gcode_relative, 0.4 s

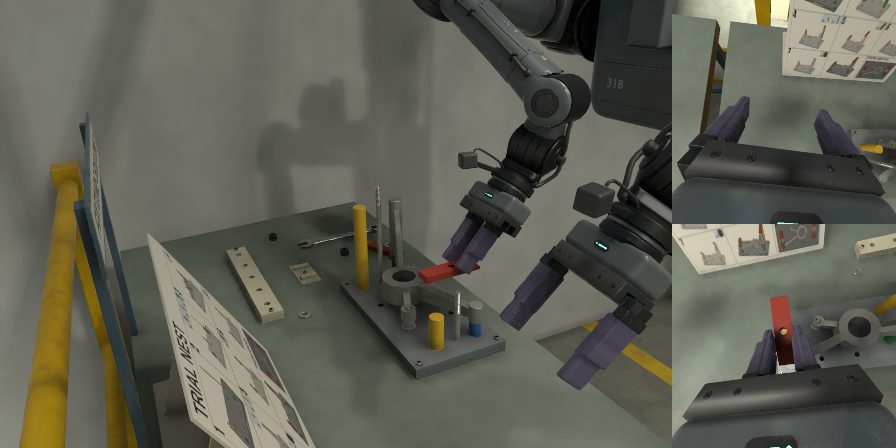R 466 15 170, 65 1 -76, 2 -100 0, 26. L 570 317 241, 66 -9 -75, -13 -99 0, 92. Camera 919 677 587, -32 -86 -40, -92 38 -6

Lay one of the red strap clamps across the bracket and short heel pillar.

T1 G91 G1 X-13.1 Y0.3 Z-28.8 A0.0 B-0.1 C-0.5 S0.0
T2 G91 G1 X0.0 Y0.1 Z0.0
